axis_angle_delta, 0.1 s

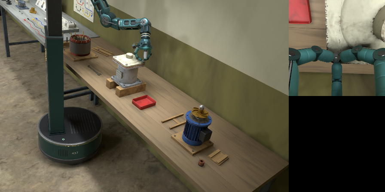R 415 -364 225, 1 0 -100, 16 99 0, 13, tips 0 -15 136, 13 7 136, -13 8 136. Base. Camera -241 -1971 986, 35 79 -51, 94 -33 13

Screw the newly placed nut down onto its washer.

position: 0.1 -0.1 0.0; rotation: 0.01 0.01 -1.00 22.8; gripper: 0.6; thumb: 0.0 0.2 0.0; index: -0.4 -0.2 0.0; middle: 0.4 -0.2 0.0
base: 0.0 0.0 0.0
